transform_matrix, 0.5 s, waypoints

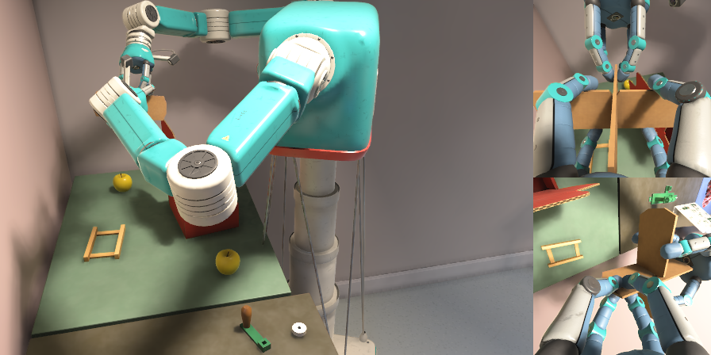R 434 149 392, -12 66 -74, 45 70 56, 2, tips 0 -8 123, 7 0 123, 0 8 123, -8 0 123. L 411 201 384, 31 -88 -36, -66 -47 58, 77, tips 0 46 123, 44 0 123, 0 -45 123, -45 0 123. Base. Camera -93 1146 733, 18 -87 -46, -98 -20 0
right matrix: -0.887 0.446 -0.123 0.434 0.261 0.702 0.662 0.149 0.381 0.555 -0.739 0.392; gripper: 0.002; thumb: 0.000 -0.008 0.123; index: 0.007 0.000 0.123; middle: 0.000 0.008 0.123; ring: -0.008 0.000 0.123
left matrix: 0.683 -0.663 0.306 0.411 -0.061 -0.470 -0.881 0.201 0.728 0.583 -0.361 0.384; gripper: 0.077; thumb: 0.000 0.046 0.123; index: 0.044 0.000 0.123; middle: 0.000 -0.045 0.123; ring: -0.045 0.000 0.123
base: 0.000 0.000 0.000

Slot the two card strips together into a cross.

right matrix: -0.893 0.432 -0.125 0.434 0.248 0.705 0.664 0.149 0.375 0.562 -0.737 0.392; gripper: 0.012; thumb: 0.000 -0.012 0.122; index: 0.013 0.000 0.123; middle: 0.000 0.013 0.123; ring: -0.012 0.000 0.123
left gripper: 0.062; thumb: 0.000 0.043 0.122; index: 0.041 0.004 0.123; middle: -0.002 -0.041 0.123; ring: -0.039 0.004 0.123
